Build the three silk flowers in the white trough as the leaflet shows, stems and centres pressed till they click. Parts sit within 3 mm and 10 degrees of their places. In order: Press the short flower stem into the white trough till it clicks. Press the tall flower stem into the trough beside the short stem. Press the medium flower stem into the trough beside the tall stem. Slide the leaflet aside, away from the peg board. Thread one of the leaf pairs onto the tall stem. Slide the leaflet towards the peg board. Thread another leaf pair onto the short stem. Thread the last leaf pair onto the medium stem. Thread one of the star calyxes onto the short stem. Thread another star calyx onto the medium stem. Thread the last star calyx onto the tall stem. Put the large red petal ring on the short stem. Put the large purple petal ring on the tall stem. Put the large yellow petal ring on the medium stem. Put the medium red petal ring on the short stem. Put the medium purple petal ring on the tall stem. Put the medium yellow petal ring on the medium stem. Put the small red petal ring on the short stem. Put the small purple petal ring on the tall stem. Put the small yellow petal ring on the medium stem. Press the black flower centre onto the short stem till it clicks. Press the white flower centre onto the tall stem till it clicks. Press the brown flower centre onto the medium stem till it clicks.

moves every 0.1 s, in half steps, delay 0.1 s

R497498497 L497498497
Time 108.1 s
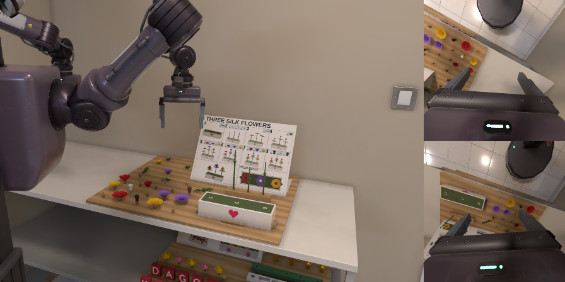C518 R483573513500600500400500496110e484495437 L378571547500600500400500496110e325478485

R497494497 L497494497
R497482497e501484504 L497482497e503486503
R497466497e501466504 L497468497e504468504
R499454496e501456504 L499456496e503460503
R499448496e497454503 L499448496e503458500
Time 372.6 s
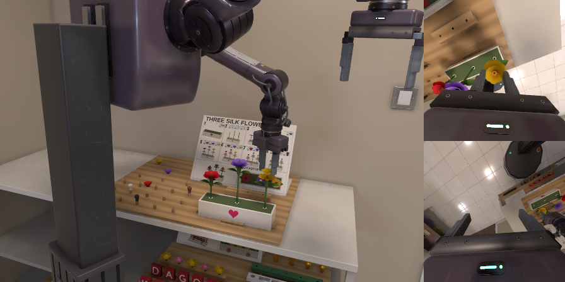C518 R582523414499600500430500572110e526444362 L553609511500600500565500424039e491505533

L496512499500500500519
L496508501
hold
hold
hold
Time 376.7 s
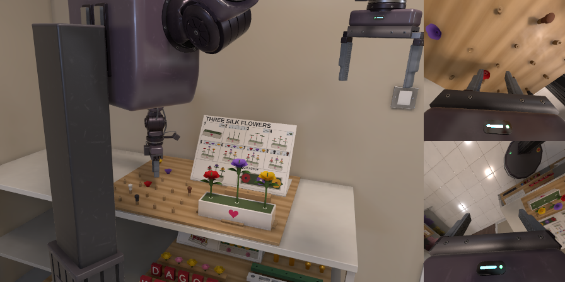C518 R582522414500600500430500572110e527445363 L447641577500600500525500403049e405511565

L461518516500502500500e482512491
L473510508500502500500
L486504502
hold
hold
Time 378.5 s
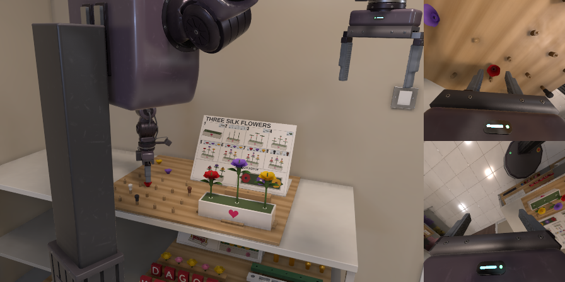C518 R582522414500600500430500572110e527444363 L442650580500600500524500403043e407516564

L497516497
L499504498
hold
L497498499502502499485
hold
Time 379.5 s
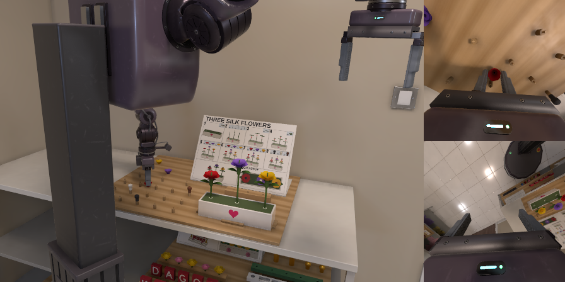C518 R582522414500600500430500572110e527444363 L442652580500600500524500403029e408517564

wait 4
L498500501
hold
hold
L497498499
L497494499
L501484496
L507474489500498500500
L515464481500496500500
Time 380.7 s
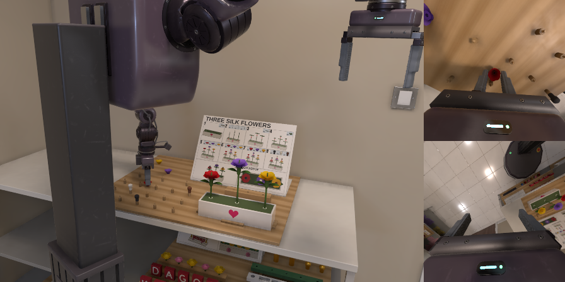C518 R582522414500600500430500572110e527444363 L442650579500600500524500403029e406516564

L520454469500496500500
L529444458500494500500
L537436449500492500500
L544432440500490500500
L549432435500490500500
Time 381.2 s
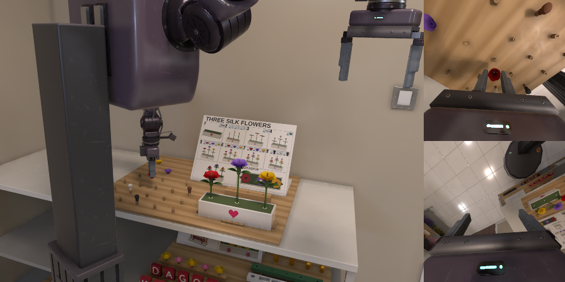C518 R582522414500600500430500572110e527444363 L452633567500600500531500405029e400509563

L552434432500490500500
L557434432500488500500e524490511
L562438435498488501500e543492516
L565442438498490501500
L572448440500490500500
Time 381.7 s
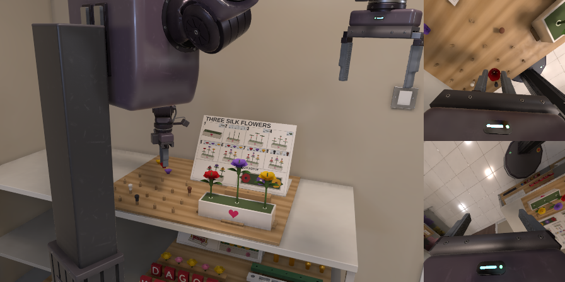C518 R582522414500600500430500572110e527444363 L468615549500600500541500409029e407507566

L579454442500488500500
L584458447500488500500
L588464452500490500500
L587470456498490501500e602498500
L579476459498490501500e598494493
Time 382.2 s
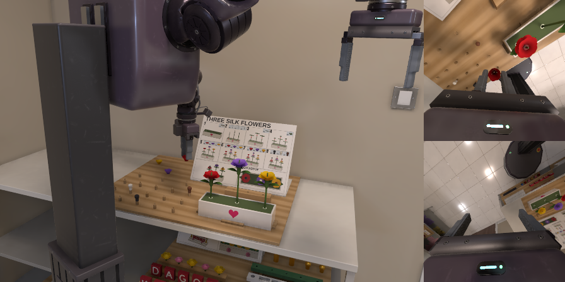C518 R582523414500600500430500572110e527444363 L490605536500600500549500413029e433508568

L569484466500492500500e588490487
L555490475500494500500e571488486
L536496482500496500500e547492490
L522500489
L511504495
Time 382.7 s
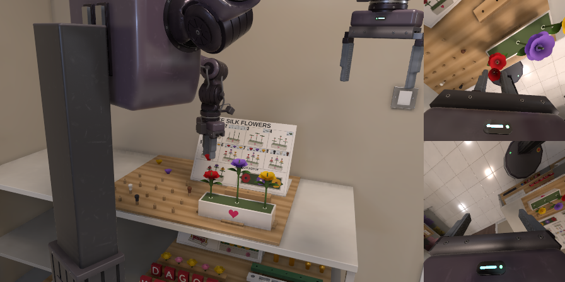C518 R582523414499600500430500572110e527444362 L506603528500600500554500416029e449506565

hold
L497502499
hold
hold
hold
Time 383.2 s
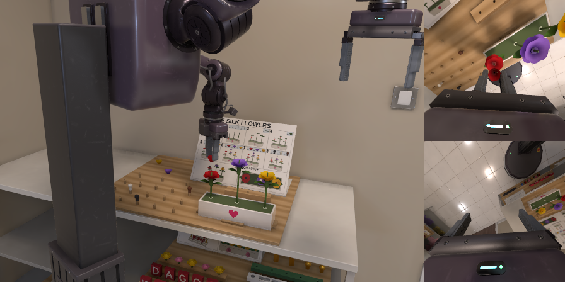C518 R582523414500600500430500572110e527444362 L507603528500600500554500416029e450507565

hold
hold
hold
hold
hold
L496498501
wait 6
L496514501
L496528501
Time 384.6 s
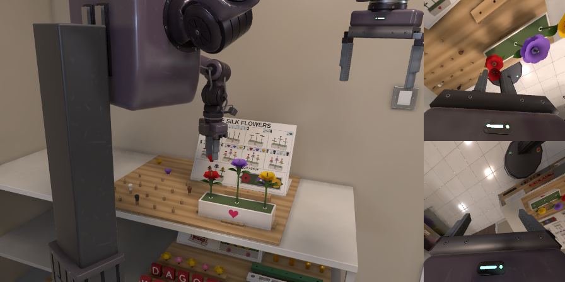C518 R582523414499600500430500572110e527444362 L507604528500600500554500416029e450507565

L498536501
L500536500
L498528501
L496518501
L496512499
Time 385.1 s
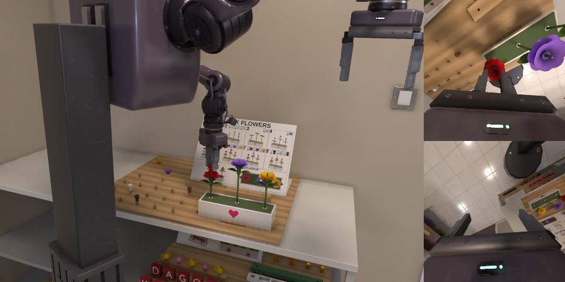C518 R582523414499600500430500572110e527444362 L507613528500600500554500416029e451512564

L497508499
hold
hold
hold
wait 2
L496508501
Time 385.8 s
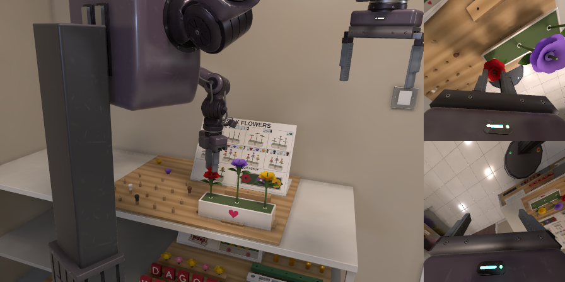C518 R582523414499600500430500572110e527444362 L507614528500600500554500416029e451512564

L496514501500498500516
hold
L496502499
hold
hold
